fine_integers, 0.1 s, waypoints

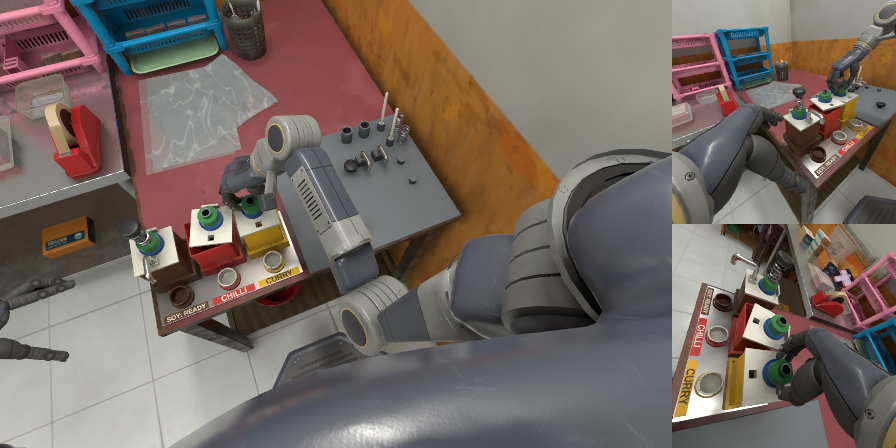R 478 22 152, 0 1 -100, 47 88 1, 38, tips 4 20 123, 26 70 125, 7 75 126, -10 42 57, -22 41 52. L 350 374 191, 4 -61 -79, -92 28 -26, 96, tips 15 12 123, 21 -106 124, 4 -106 125, -13 -107 122, -28 -104 102. Base. Head -22 64. Camera 90 -21 763, 40 -16 -90, -37 -93 0
47835,2210,15159,-7541,-30436,-123,3787,445,1961,12332,2612,6984,12481,704,7512,12590,-963,4164,5690,-2225,4099,5182,34978,37415,19133,15100,-22340,7922,9600,1506,1201,12308,2109,-10567,12423,399,-10620,12530,-1253,-10690,12154,-2813,-10437,10222,0,0,0,-3771,11182

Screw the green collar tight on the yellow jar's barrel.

47804,2592,18380,-7553,-30432,-106,5962,1274,908,12436,2406,8325,12576,656,8473,12543,-966,4061,6293,-2224,4099,5430,34894,37362,19183,15105,-22347,7919,9600,1506,1202,12308,2109,-10567,12423,399,-10620,12530,-1253,-10690,12154,-2813,-10437,10222,-5,-15,-7,-3717,11152
